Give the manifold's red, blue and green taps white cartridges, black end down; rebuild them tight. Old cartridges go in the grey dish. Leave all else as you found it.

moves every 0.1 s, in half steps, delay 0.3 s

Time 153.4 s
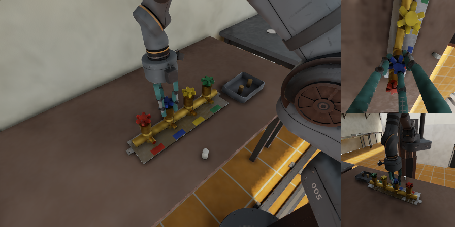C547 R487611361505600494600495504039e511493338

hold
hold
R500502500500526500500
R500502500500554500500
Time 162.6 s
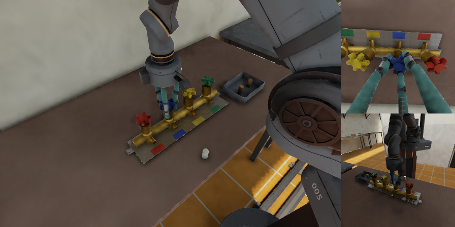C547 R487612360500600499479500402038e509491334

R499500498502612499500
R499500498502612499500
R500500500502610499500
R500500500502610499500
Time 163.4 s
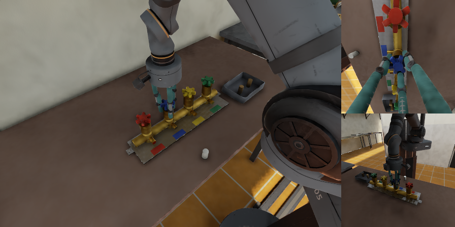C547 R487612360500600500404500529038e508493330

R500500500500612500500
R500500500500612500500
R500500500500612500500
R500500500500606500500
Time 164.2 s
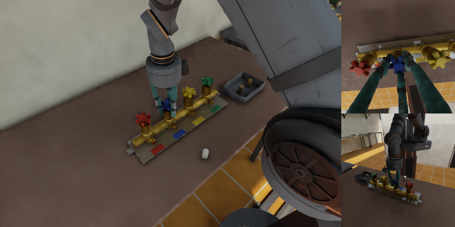C547 R487613360500600500537500593038e508495326

hold
R500500500500500500520
hold
hold
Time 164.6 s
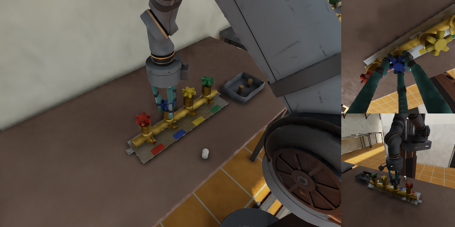C547 R487613360500600500564500576038e508496325

hold
hold
hold
R500500500500494500500
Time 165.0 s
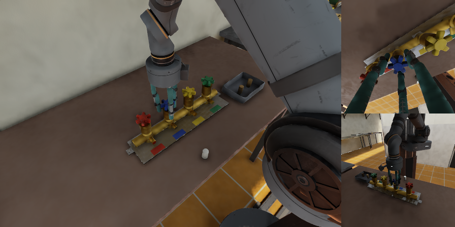C547 R487613360500600500565500576055e508496325

R500500500500462500500
R500500500500428500500
R499500498500406500500
R500500500500394500500
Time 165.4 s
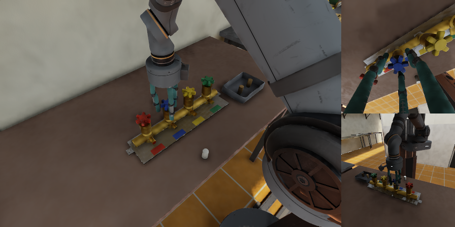C547 R487613360500600500563500577058e508496325

R500500500499390498500
R501500502500390500500
R500500500500390500500
R500500500500390500500
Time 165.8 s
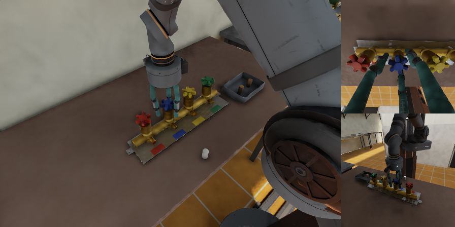C547 R487613360500600500503500600058e508495326

R500500500500388500500
R500500500498390501500
R500500500497390499500
R500500500500390500500
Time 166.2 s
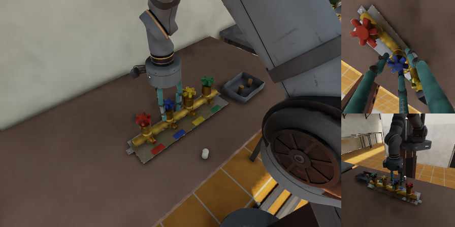C547 R487613360500600501428500570058e508493328

R500500500500390500500
R500500500500390500500
R500500500500390500500
R500500500498390501500
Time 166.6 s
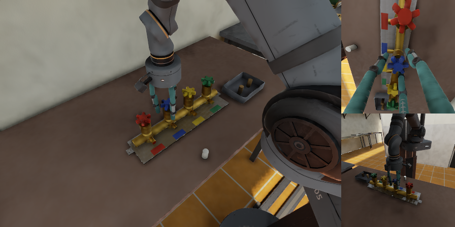C547 R487613360500600500400500494058e508492330

R500500500497388499500
R500500500499388498500
R500500500500390500500
R500500500500390500500
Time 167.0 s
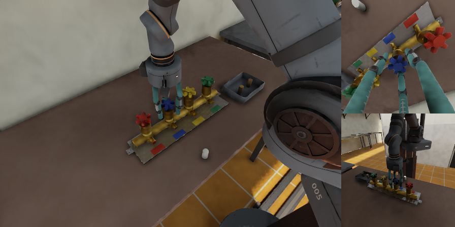C547 R487613360500600500437500422058e509491332

R500500500500390500500
R500500500500390500500
R500500500498388501500
R500500500497390499500
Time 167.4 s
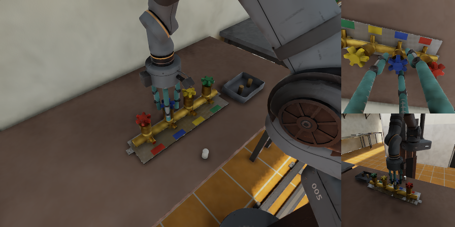C547 R487613360500600500515500401058e509491334

R500500500500400500500
R500502500500414500500
R500500500500448500500
R500500500500482500500
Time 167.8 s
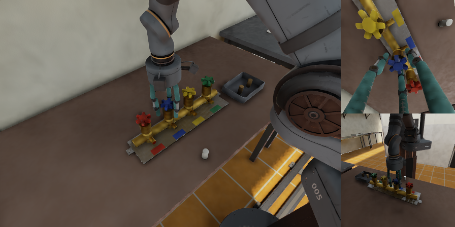C547 R487613360500600500583500445058e510490335

hold
hold
R500500500500502500460
R500500500500502500460
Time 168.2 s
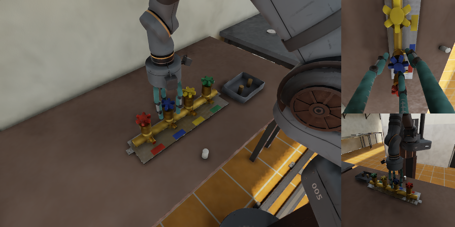C547 R487613360500600500599500483058e511490336

R500500500500500500460
R500500500500500500460
R500500500500500500460
R500500500500500500490
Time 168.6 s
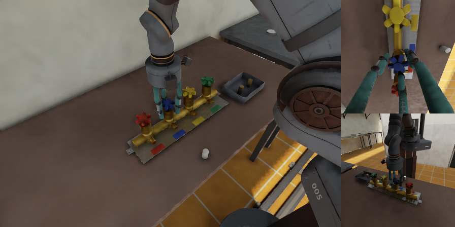C547 R487613360500600500598500482050e511490336

R500500500500500500490
R500500500500500500490
R500500500500506500500
R500500500500536500500
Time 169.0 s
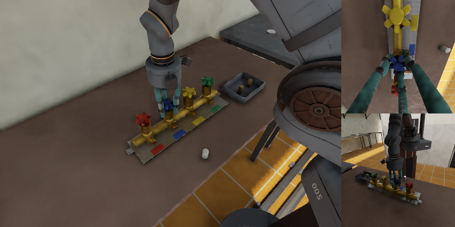C547 R487613360500600500598500483038e511490336

R500500500500572500500
R500500500500596500500
R500500500500606500500
R500500500500608500500
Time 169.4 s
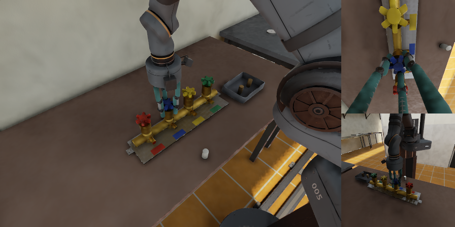C547 R487613360500600500596500472038e511490336

R500500500500610500500
R500500500500612500500
R500500500500610500500
R500500500500610500500
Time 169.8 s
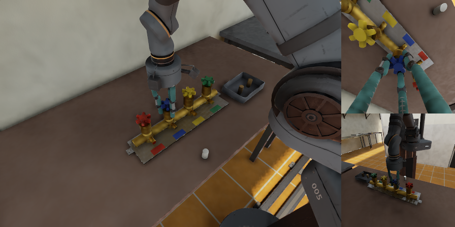C547 R487613360500600500550500414038e510491335

R500500500500610500500
R500500500500610500500
R500500500502610499500
R500500500502612499500
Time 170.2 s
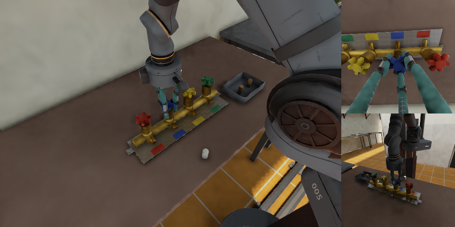C547 R487613360500600500470500405038e509491333

R500500500500612500500
R500500500500610500500
R500500500502610499500
R500500500502610499500
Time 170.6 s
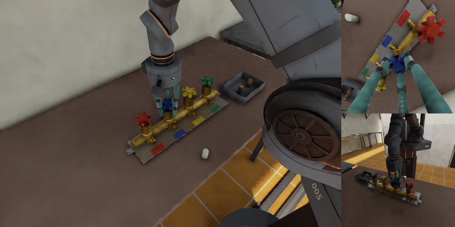C547 R487613360500600500409500459038e508492331

R500500500502610499500
R500500500502610499500
R500500500502610499500
R500500500502610499500
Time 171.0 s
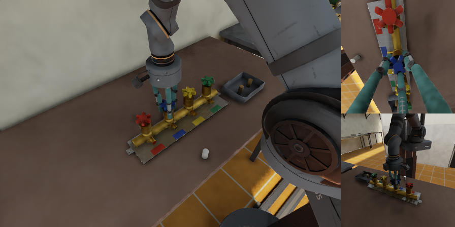C547 R487613360500600500408500539038e508493329

R500500500502612499500
R500500500500612500500
R500500500500608500500
R500500500502600499500
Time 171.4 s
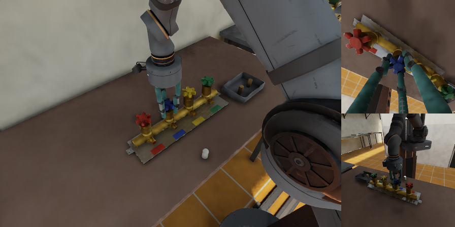C547 R487613360500600500467500594038e508495327

R500500500500586500500
R500500500500552500500
R500500500500520500500
hold
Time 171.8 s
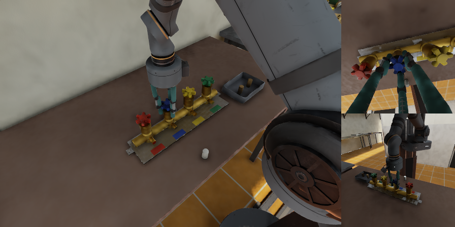C547 R487613360500600500545500590038e508496325

hold
R500500500500500500520
hold
hold
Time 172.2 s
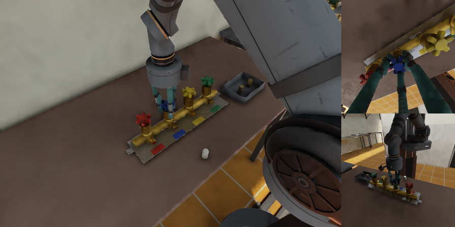C547 R487613360500600500565500576038e508497325

hold
hold
hold
R500500500500496500500
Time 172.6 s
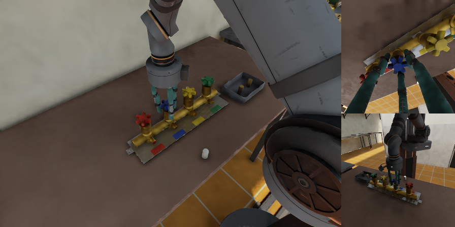C547 R487613360500600500565500576053e508497325

R500500500500474500500
R500500500500448500500
R500500500500422500500
R500500500500402500500
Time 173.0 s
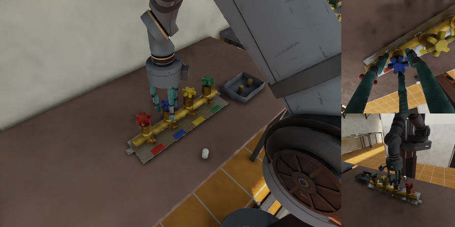C547 R487613360500600500562500579058e508497325

R500500500499392498500
R499500498499388498500
R500500500500388500500
R500500500500390500500
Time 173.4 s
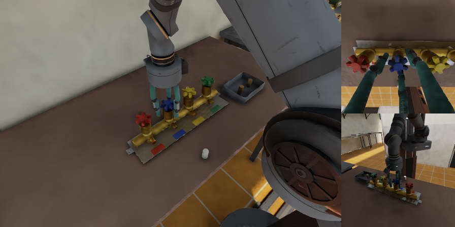C547 R487613360500600500504500600058e508496326

R500500500498390501500
R500500500498388501500
R500500500500390500500
R500500500500390500500
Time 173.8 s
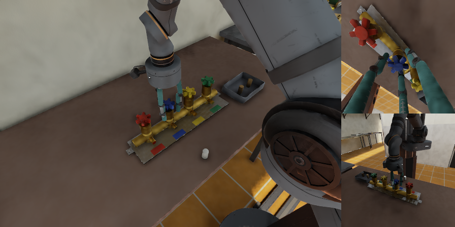C547 R487613360500600500429500570058e507494328

R500500500500390500500
R500500500498390501500
R500500500497390499500
R500500500500390500500
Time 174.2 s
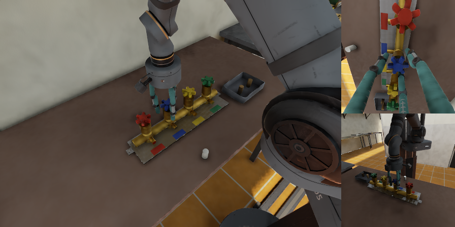C547 R487613360500600500400500494058e508493330

R500500500500390500500
R500500500500390500500
R500500500500390500500
R500500500500392500500
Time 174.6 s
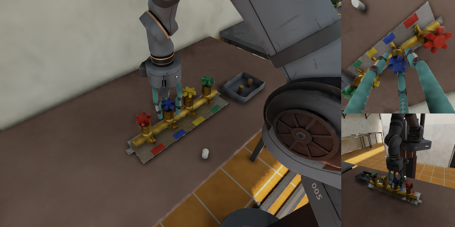C547 R487613360500600500437500422058e508492331

R500500500499410498500
R500500500499434498500
R500500500498464501500
hold
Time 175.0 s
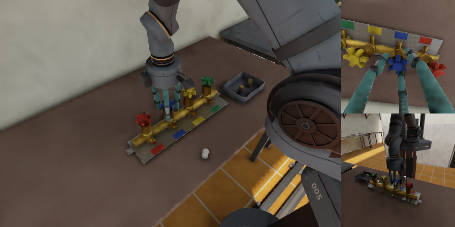C547 R487613360500600501512501401058e509491333

R500500500500500500500
hold
hold
R501500502500500500460
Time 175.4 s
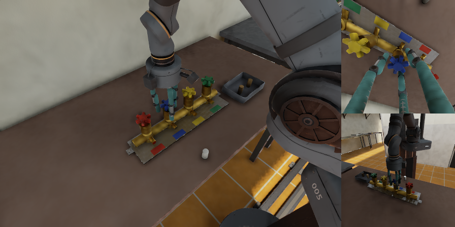C547 R488613360500600500535500406058e509491334

R501500502500500500460
R500500500500500500460
R499500498500500500460
R500500500500500500460
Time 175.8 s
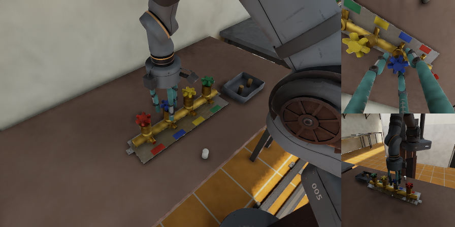C547 R487613360500600500534500406057e509491334

R500500500500500500461
hold
hold
R500500500500504500500
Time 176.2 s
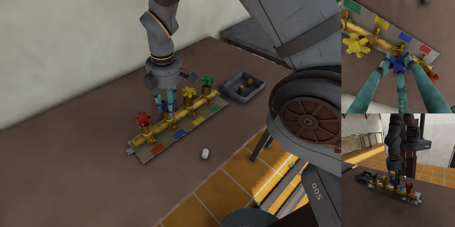C547 R487613360500600500534500406038e509491334

R500500500500526500500
R500500500500554500500
R500500500500580500500
R500500500500600500500
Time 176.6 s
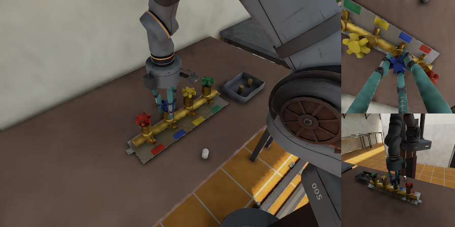C547 R487613360500600500531500405038e509491334

R500500500500610500500
R500500500500610500500
R500500500500610500500
R500500500500610500500
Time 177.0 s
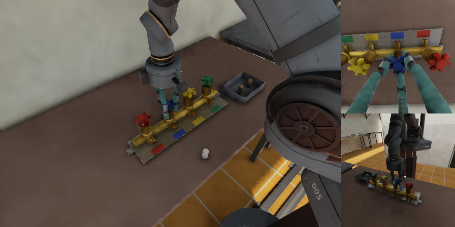C547 R487613360500600500468500405038e509491333

R500500500500610500500
R500500500502612499500
R500500500502612499500
R500500500502608499500
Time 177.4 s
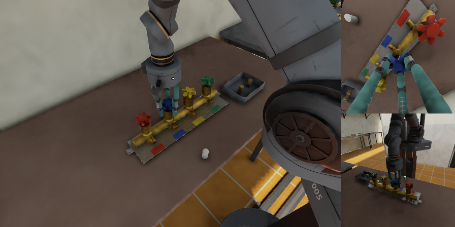C547 R487613360500600500409500459038e508492331

R500500500502590499500
R500500500502570499500
R500500500502556499500
R500500500502548499500
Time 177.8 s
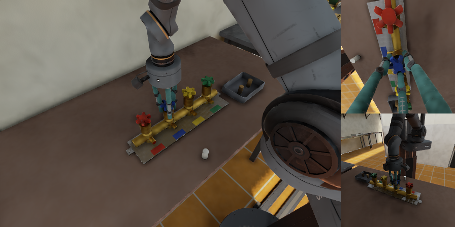C547 R487613360500600500407500538038e508494329

R500500500502538499500
R500500500502528499500
R500500500502522499500
R500500500502516499500
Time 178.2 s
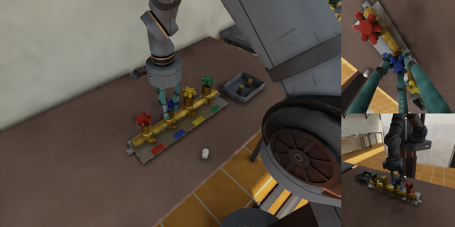C547 R487613360500600500429500571038e508494328

R500500500502510499500
R500500500502508499500
hold
R500500500502506499500
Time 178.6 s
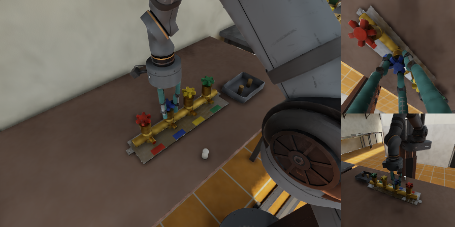C547 R487613360500600500439500579038e508494328

R500500500502506499500
R500500500502508499500
R500500500500512500500
R500500500500500500500
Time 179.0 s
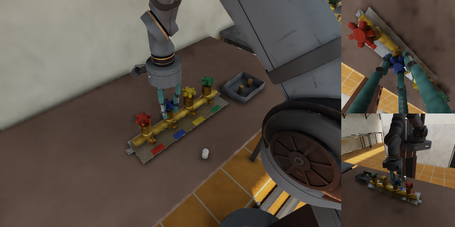C547 R487613360500600500441500581038e508495328

hold
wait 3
R500500500500498500520
hold
hold
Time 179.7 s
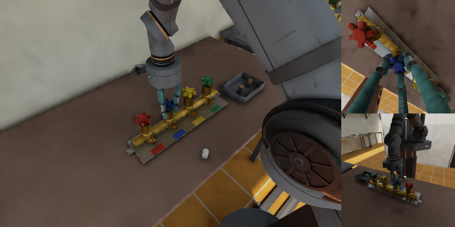C547 R487613360500600500442500582038e508495328

hold
hold
hold
R500490500
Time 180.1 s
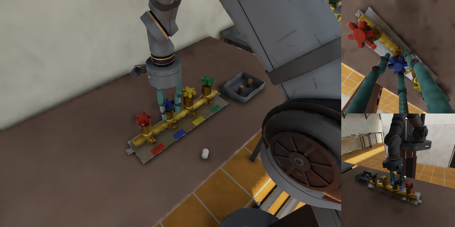C547 R487613360500600500442500581054e507495328

R500468500
R500444500
R503424501500504500500
R510422509500512500500
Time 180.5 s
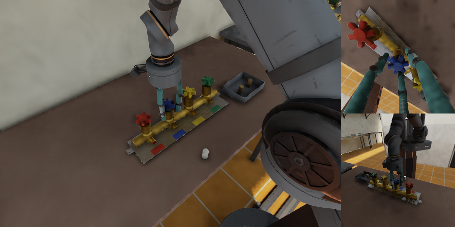C547 R487613360500600500441500581058e508494327

R528442525500526500500
R545464537497536499500
R555480546497538499500
R558486547500538500500
